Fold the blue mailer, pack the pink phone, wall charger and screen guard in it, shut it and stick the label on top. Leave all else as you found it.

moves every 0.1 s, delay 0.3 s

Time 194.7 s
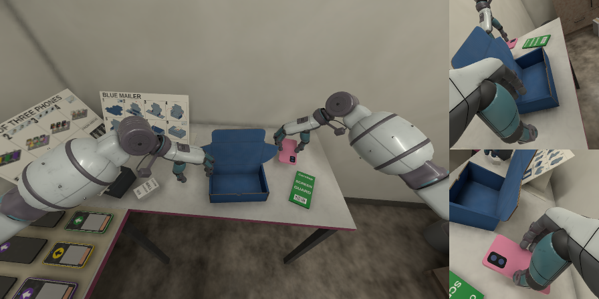C547 R569631378500600501406500535049t520522653i530589655m506594655e644596274 L473627339502600505406504467069t521487653i530398654m505397654e357599266 E498547

R506496456499518501500
R501496460499518501500
R492497467500518500500
R476498479500517500500
R462500489500516500500
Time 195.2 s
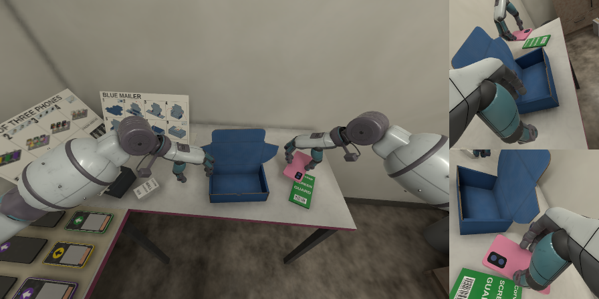C547 R573629353500600501425499566049t520522653i530589655m506594655e663581246 L473627339502600505406504467069t521487653i530398654m505397654e357599267 E498547

R453501496500515500500
R450500498500515500500
R449500498500516500500
R449500498500516500500
R449501497500515500500
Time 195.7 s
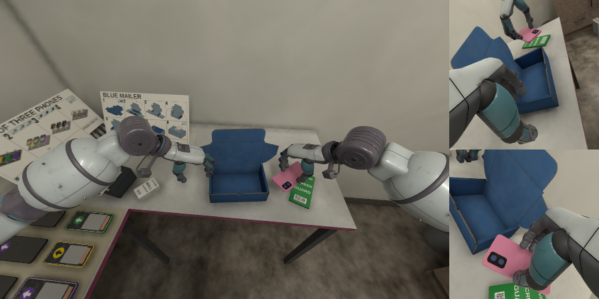C547 R560629345500600501445499584049t520522653i530589655m506594655e659589247 L473627339502600505406503466069t521487653i530398654m505397654e357599267 E498547

R449501497500515500500
R449501497500515499500
R449501498500516499500
R449501497500515499500e437532535
R452501497500514499500e440525531
